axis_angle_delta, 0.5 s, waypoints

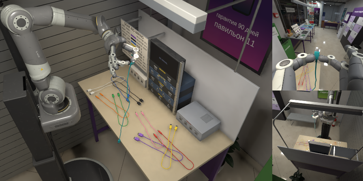R 445 -110 639, 30 -90 -32, -95 -32 3, 8, tips 0 -19 159, 30 95 176, 0 12 159, -30 95 176. Camera 146 -994 1338, 25 68 -69, 94 -35 0

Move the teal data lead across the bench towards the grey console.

position: 3.3 -13.8 -12.3; rotation: 0.70 0.30 -0.65 9.8; gripper: 0.0; thumb: 0.0 0.8 -0.5; index: 0.0 0.0 0.0; middle: 0.0 -1.0 -0.6; ring: 0.0 0.1 0.0
